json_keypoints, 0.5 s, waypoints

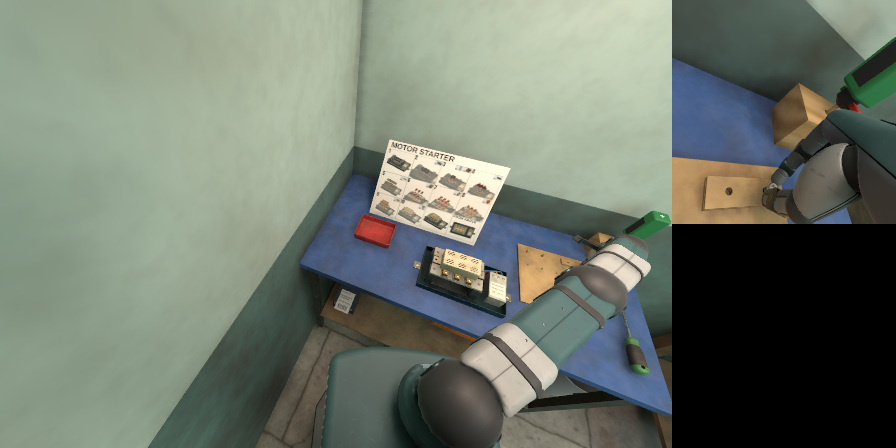R 536 -644 38, 1 -4 -100, 60 -80 3, 0, tips 15 35 124, 16 56 125, 7 44 68. Base. Camera 16 180 805, 62 6 -78, 9 -100 0
{"arm": {"points": [534.9, -639.5, 158.4, 529.8, -635.6, 38.2, 541.8, -651.9, 38.8], "thumb": [15.0, 34.9, 123.8], "index": [16.1, 56.3, 124.8], "middle": [6.6, 43.9, 67.6]}, "base": [0.0, 0.0, 0.000]}

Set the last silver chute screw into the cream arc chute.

{"arm": {"points": [539.5, -625.1, 225.2, 534.5, -621.4, 105.0, 546.6, -637.3, 105.6], "thumb": [15.7, 38.9, 123.1], "index": [16.4, 53.4, 124.0], "middle": [6.6, 43.9, 67.4]}}
